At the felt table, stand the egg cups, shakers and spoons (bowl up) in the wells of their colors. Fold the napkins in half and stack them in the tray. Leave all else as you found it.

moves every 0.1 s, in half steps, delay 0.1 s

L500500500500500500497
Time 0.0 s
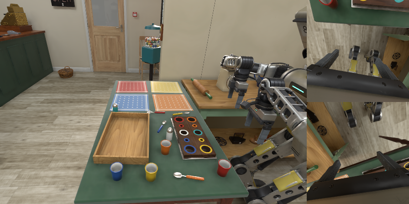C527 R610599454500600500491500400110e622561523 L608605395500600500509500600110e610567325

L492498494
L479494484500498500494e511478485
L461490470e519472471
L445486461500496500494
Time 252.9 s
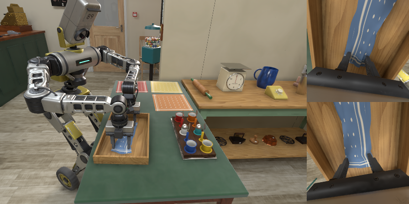C527 R467631395500600500600500501056e395572392 L470631439500600500400500499045e468572511

R500504500 L500502500
L500502500
L500504500
hold
R500506500
L500504500500500500503
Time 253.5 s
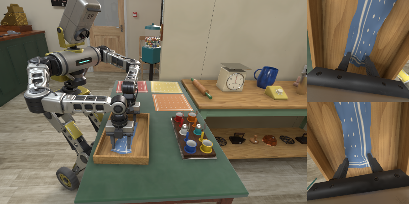C527 R467631395500600500600500501056e395572392 L471631439500600500400500499042e468572511

R500506500500500500505 L500504500500500500508
hold
R501504498500500500507 L499504502502500501506
R502504496
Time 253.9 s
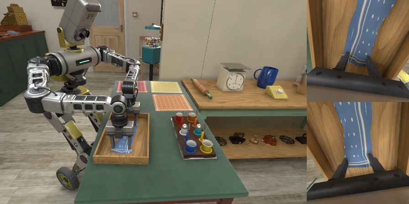C527 R467631395500600500600500501061e395572392 L470631439500600499400500499050e468572511

R502506496500500500505 L499504502500500500506
R502504496 L498502504
R502506496500498500505 L498504504500500500506
R502506494 L498504504
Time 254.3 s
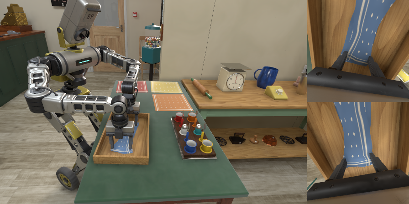C527 R467631395500600500600500501070e395572392 L470631439500600499400500499062e468572511

R502506494500500500505 L498504504501500503506
hold
R502504494500500500504 L499502502500500500505
L498504504
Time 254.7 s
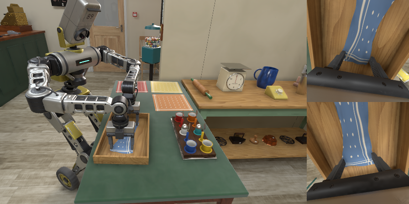C527 R468631394500600501600500501079e396572392 L470631440499600499400499499074e469572512

R501504494500500500505 L498504504502500501506
hold
R502506494500500500505 L499504502502498501506
L498504504
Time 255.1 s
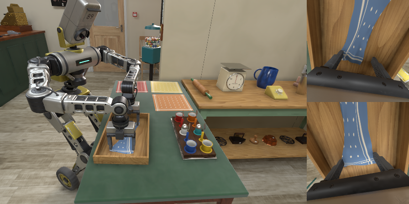C527 R468631394500600501600500502088e396572392 L470631440500600500400500499085e469572512

R502506496500500500504 L498504504499500502506
R502506494 L498504504
R501506494498500499505 L498506504502500501506
R501506494 L498506504
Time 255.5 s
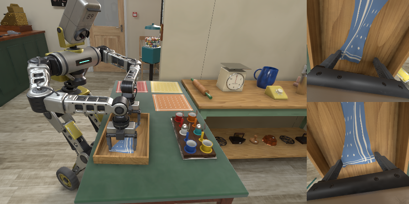C527 R469631393500600501600500501097e397572393 L469631440500600499400500499097e470572513

R501504494 L500506504
R502504496500500500500
hold
L501506503501498503500
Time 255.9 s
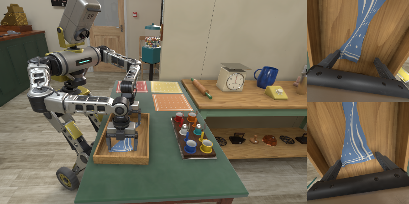C527 R469631393500600500600500501102e397572393 L469631441501600500400501500102e470572513

hold
hold
hold
hold
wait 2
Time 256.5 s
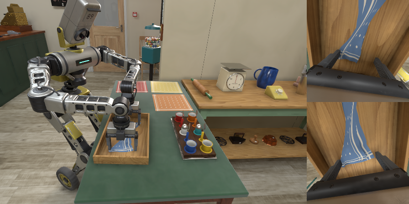C527 R469631393500600501600500501102e397572393 L469631441501600500400501499102e470572513

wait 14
R500498496 L500498504
R500490496498500499491 L500490504501498503490
R500478496 L499478502
R501470498501500498467 L499470502501500503474
R501466498501500498500 L500468500
